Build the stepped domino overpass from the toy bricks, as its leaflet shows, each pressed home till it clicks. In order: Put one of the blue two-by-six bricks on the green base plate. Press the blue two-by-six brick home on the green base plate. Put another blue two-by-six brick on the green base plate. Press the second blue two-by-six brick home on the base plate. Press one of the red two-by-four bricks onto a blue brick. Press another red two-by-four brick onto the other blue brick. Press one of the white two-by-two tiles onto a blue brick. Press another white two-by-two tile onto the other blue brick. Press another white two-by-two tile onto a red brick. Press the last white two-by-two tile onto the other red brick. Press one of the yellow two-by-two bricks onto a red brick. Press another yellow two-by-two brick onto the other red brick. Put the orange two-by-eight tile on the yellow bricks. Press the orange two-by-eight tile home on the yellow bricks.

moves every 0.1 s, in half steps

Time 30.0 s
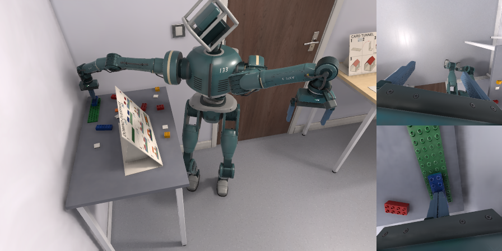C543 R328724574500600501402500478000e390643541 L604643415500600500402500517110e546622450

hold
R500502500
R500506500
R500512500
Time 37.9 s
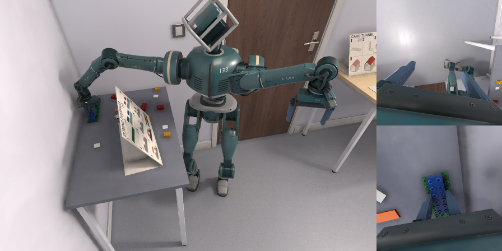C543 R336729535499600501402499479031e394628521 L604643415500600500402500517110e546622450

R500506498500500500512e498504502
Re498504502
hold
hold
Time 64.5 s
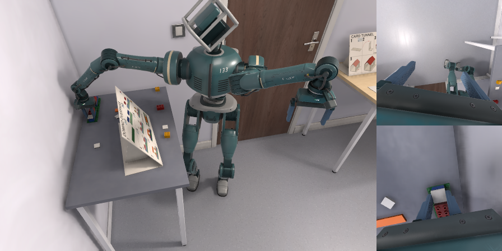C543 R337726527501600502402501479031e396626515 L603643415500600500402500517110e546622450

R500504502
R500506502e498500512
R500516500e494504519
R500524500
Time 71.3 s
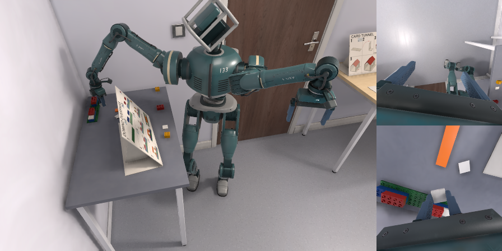C543 R353716548500600501573501431031e405606552 L604643415500600500402500517110e546622450

R467496624502458500500
R463500621500454500500
R456506616500448500500
R447510610502442500500
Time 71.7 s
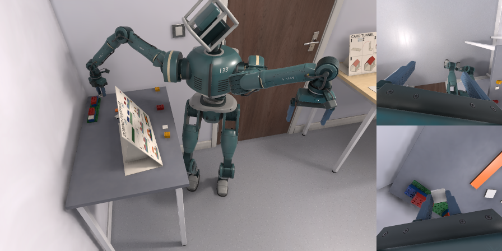C543 R344716574501600501592500462031e405615567 L604643415500600500402500517110e546622450

R439516590502436500500
R434522566502434500500
R436528534502440500500
R442532503502448502500
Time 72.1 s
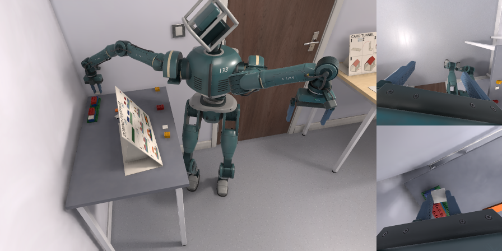C543 R331721586501600502600499507031e399635569 L603643415500600500402500517110e546622450

R456528487502462502500
R471522484500478502500
R484512489500490500500
R495506495
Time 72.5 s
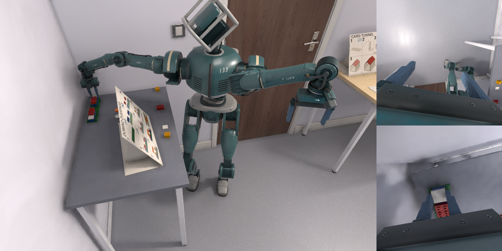C543 R326725583500600502598499522031e395649563 L603643415500600500402500517110e546622450

R498502498
R500500500
hold
R502502500
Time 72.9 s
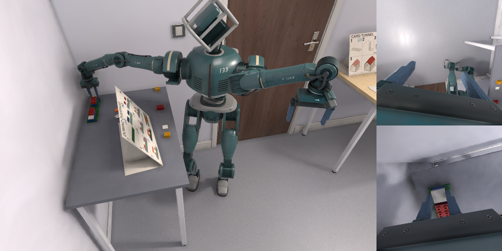C543 R326725583501600502598499522031e395649562 L604643415500600500402500517110e546622450

R503504496500502502500
R501504494
R501502496
R499504496
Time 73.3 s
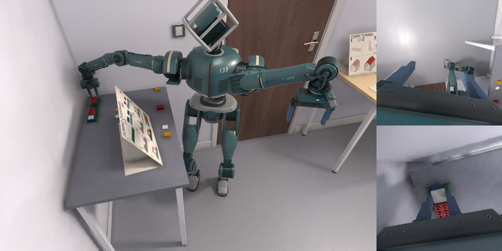C543 R326726582500600502598500521031e395647563 L604643415500600500402500517110e546622450

R500506498
R500512498
R500522500e503522507 Le500498500
R500526500e506524509
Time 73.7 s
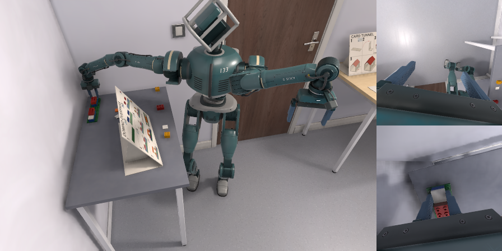C543 R326728582499600502598501521031e395649563 L604644414500600500402500517110e546622450

hold
R500514500
R500506500
R500500500
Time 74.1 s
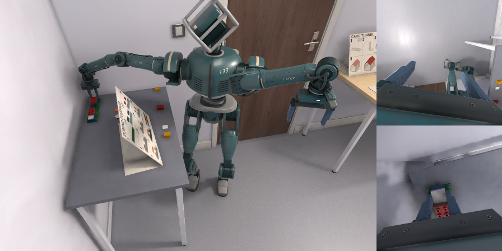C543 R326728582499600502598500521031e396650564 L604643415500600500402500517110e546622450

hold
hold
hold
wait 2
R504500499
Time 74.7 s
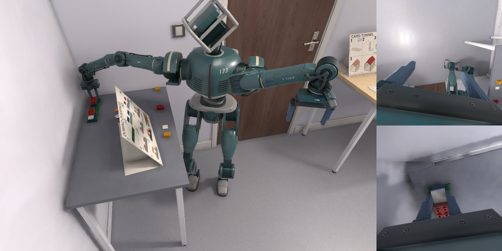C543 R326728582499600502598500521031e396649564 L604643415500600500402500517110e546622450

hold
hold
hold
R500500500500500500518
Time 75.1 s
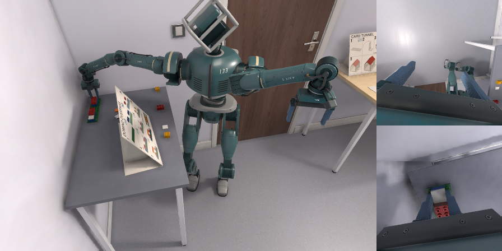C543 R326728582500600502598500521031e396648565 L604643415500600500402500517110e546622450

hold
hold
hold
R500496500
